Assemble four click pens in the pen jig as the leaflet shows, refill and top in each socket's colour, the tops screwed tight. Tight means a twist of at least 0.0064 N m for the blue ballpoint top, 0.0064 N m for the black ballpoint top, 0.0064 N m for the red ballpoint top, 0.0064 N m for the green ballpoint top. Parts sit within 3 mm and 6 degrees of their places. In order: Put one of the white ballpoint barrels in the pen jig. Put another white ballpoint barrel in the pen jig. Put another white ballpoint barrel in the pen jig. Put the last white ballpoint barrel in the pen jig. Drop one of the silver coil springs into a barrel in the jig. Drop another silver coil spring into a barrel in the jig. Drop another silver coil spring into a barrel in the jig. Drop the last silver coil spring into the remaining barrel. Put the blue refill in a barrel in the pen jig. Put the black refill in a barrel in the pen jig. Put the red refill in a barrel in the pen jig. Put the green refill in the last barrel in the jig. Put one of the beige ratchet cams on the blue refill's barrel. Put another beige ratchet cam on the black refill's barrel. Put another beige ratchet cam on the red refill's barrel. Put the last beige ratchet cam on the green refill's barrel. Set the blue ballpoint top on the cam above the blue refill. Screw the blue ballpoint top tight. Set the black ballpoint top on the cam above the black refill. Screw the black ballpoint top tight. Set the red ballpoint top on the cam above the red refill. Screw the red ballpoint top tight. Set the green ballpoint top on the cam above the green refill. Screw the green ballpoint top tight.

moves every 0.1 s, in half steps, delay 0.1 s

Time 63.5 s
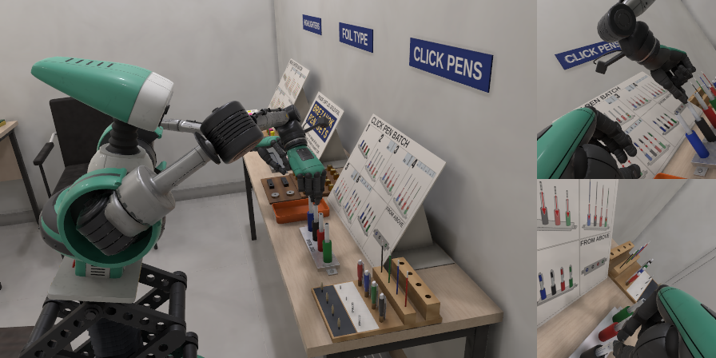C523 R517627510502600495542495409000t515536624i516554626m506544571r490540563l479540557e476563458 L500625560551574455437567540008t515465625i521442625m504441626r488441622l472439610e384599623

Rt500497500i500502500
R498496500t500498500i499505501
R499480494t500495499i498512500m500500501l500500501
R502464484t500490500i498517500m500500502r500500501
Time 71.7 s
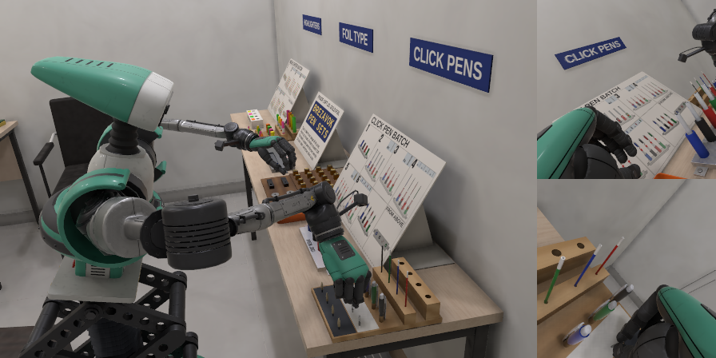C523 R529648436500600500547500412000t515536625i517551625m506544571r490541563l479540556e466579393 L500625560551574455437567540008t515465625i521442625m504441626r488441622l472439610e384599623

R500410504498506500500e493468507
R498400518498506500500e498458518
R494402538498508500500
R490424567498510500500
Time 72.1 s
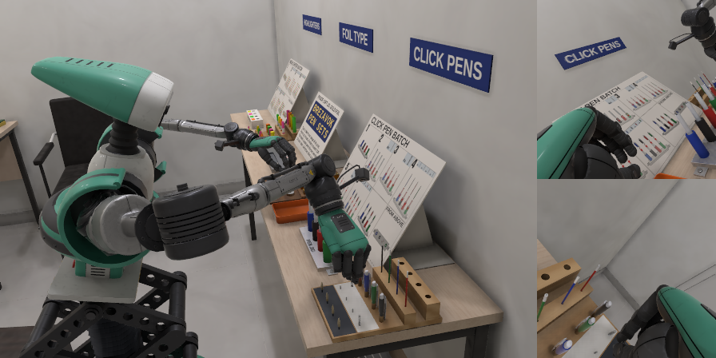C523 R529632437501600499543499410000t515536625i517551625m506544571r490541563l479540556e464574394 L500625560551574455437567540008t515465625i521442625m504441626r488441622l472439610e384599623

R485454591498510500500e532456574
R486480607498508500500e532452588
R483492611498508500500e531460594
R481496611498508500500e526464602
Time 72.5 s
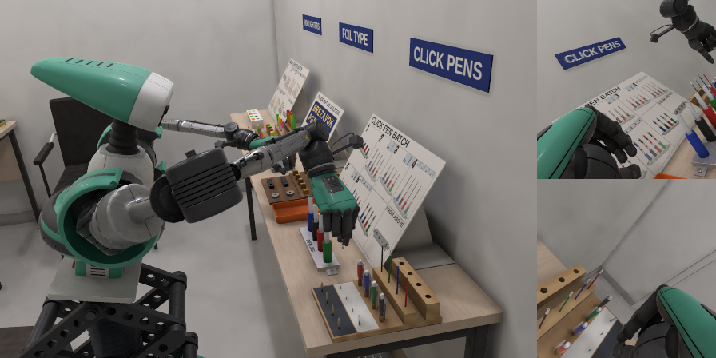C523 R527621454501600497537497407000t515536625i517551625m506544571r490541563l479540556e470565408 L500626560551574455437567540008t515465625i521442625m504441626r488441622l472439610e384599623

R481500611498506500500e520470603
R483498611500506500500e511470610
R483500609500506500500e508480608
R484500603500508498500
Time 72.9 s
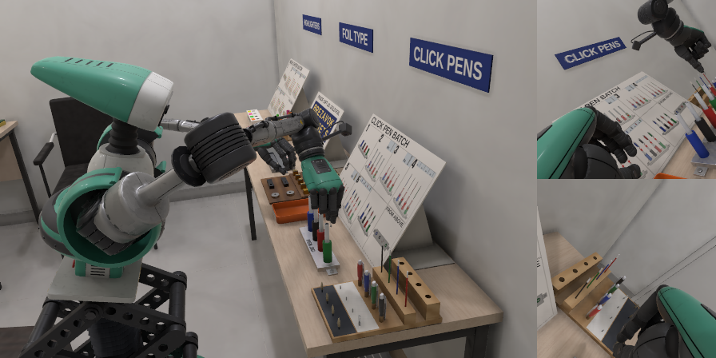C523 R523620476501600496533496406000t515536625i517551625m506544571r490541563l479540556e474558429 L500625560551574455437567540008t515465625i521442625m504441626r488441622l472439610e384598623

R485502595500508498500
R488510567500504500500
R493516540
R498514516
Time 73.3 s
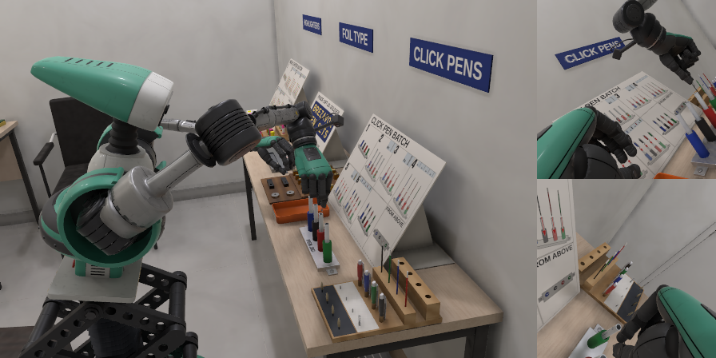C523 R520621495501600495528495404000t515536625i517551625m506544571r490541563l479540556e475559447 L500626560551574455437567540008t515465625i521442625m504441626r488441622l472439610e384598623

hold
R500500500
hold
hold
R498502500
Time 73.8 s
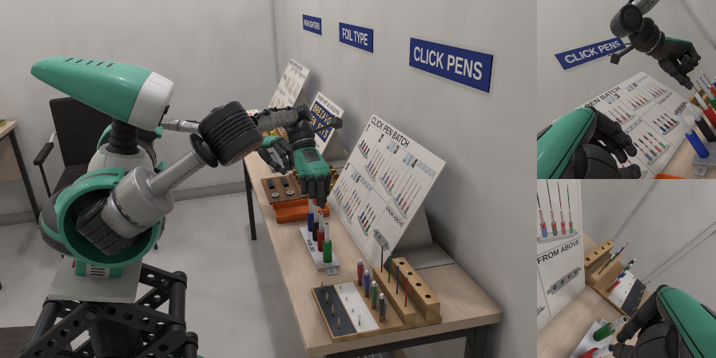C523 R520623497501600495528495404000t515536625i517551625m506544571r490541563l479540556e476560449 L500625560551574455437567540008t515465625i521442625m504441626r488441622l472439610e384598623

R498506502
R498510502
R500512502
R500512500
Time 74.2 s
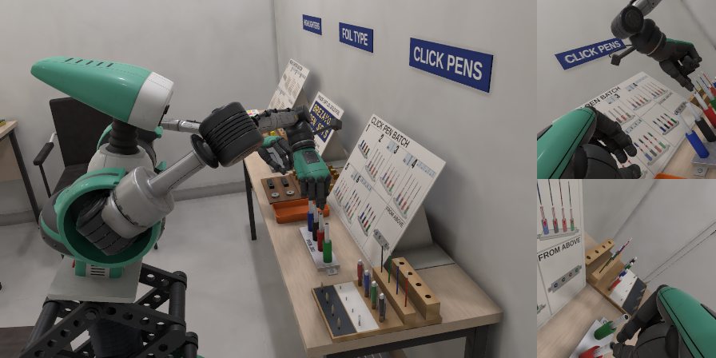C523 R519625497501600495528495404000t515536625i517551625m506544571r490541563l479540556e476561449 L500625560551574455437567540008t515465625i521442625m504441626r488441622l472439610e384598623

R500510500
hold
R500502500
hold
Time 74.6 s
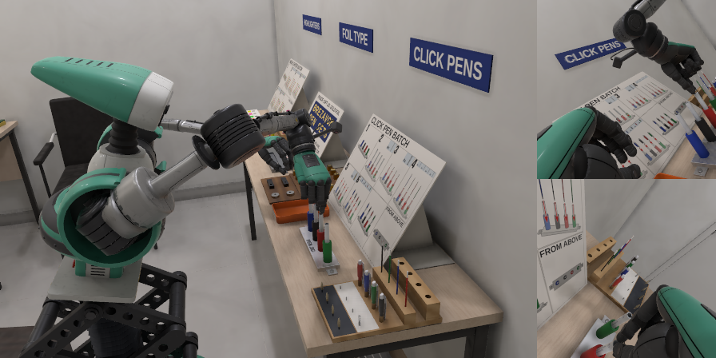C523 R519626497501600495528495404000t515536625i517551625m506544571r490541563l479540556e477562449 L500625560551574455437567540008t515465625i521442625m504441626r488441622l472439610e384598623

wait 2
Rt501503499
R498500500t499500500
Rt500499500i500501500
Rt500499500i499503501
R500500498t500499499i499504501
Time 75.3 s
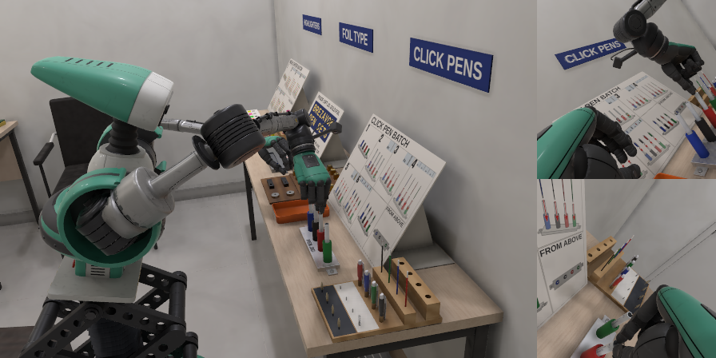C523 R519627497501600495528495404000t514533625i517550625m506544571r490541563l479540556e477562449 L500625560551574455437567540008t515465625i521442625m504441626r488441622l472439610e384598623

R500498498t500498499i499505501
R501482494t501493499i498515501m500500501r500500501l500500501
R502466486t501489500i498518501m500500502r500500502l500500502e489480489
R506466462500498500500t501485500i499518500m500500503
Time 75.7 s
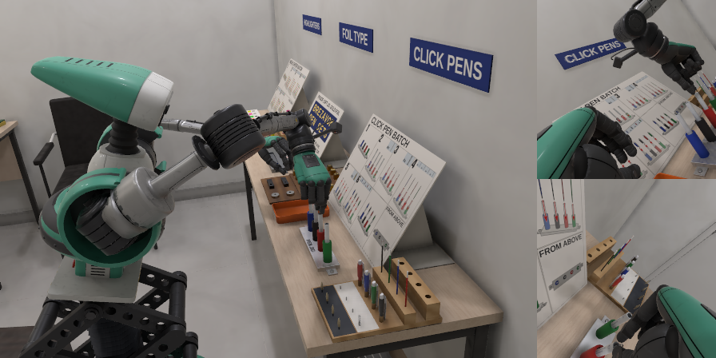C523 R519626497501600495528495404003t514531624i516555626m506544571r490541563l479540557e477562448 L500625560551574455437567540008t515465625i521442625m504441626r488441622l472439610e384598623

R509478437502494500500t500486500i500515499r500500502
R512490411502492500500t500492500r500499501l500499501
R516496395502492500500t500498500i500505499m500500501r500499501e485490404
R517500387502492502500t500502500e479494401
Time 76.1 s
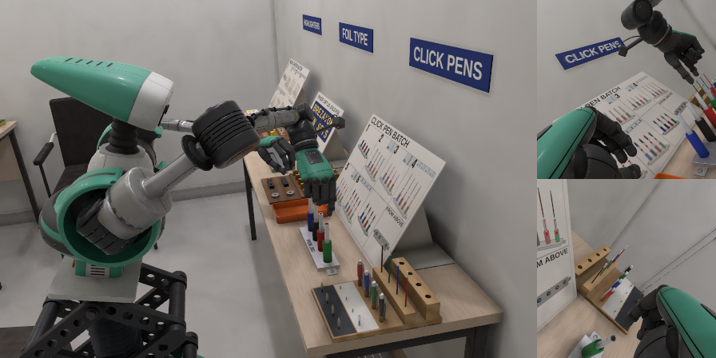C523 R521621486501600496532496405029t515515624i515575626m506544574r490541565l479540558e475558437 L500625560551574455437567539008t515465625i521442625m504441626r488441622l472439610e384598623

R517500387502492502500t500502500e473500402
R515500387502490500500e469506404
R517500387500490500500e466512408
R517498387500490500500l501500501e462516411
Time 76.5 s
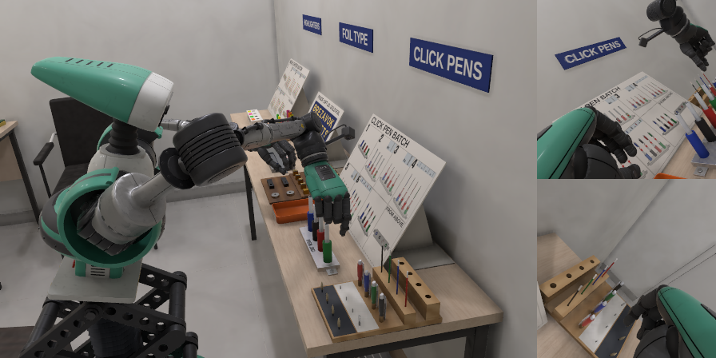C523 R525621463501600498537498407029t515517624i515577625m506544574r490540566l478539559e470558417 L500626560551574455437567540008t515465625i521442625m504441626r488441622l472439610e384599623

R515500387502492502500e464532411
R515506389502490502500e464552407
R517514391502490500500e468566414
R514540411500492500500
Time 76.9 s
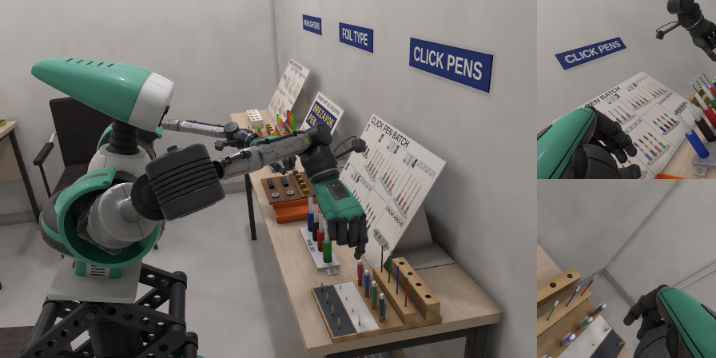C523 R528621440500600500544500410028t515517624i515577625m506544574r490540566l479539560e462564398 L500625560551574455437567540008t515465625i521442625m504441626r488441622l472439610e384599623

R509562439
R503564470
R501548490
R500524498
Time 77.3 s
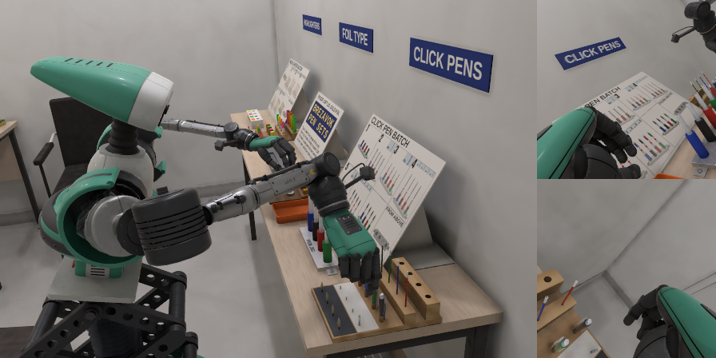C523 R531631427499600500547500412028t515517624i515577625m506544574r490540566l479539560e458574389 L500625559551574455437567540008t515465625i521442625m504441626r488441622l472439610e384598623

R498510500
hold
hold
hold
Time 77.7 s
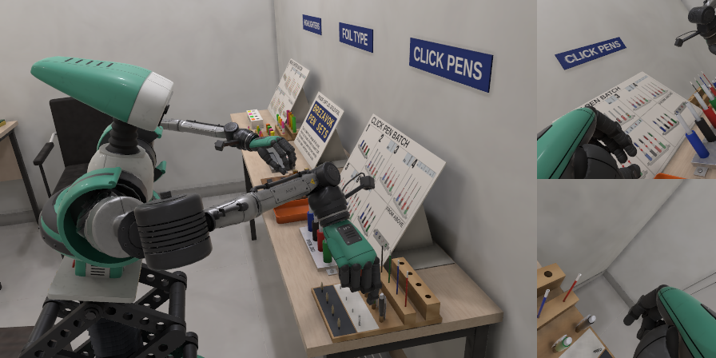C523 R531634427500600500547500412028t515517624i515577625m506544574r490540566l479539560e459575388 L500625560551574455437567540008t515465625i521442625m504441626r488441622l472439610e384598623

R500512500t500505500i500495500
R500524500
R500538500t500505500i500495500e508526497
R500542502m500500499l500500499e506522497
R500538502t500502500i500497500m500500498r500500498l500500498e506518499
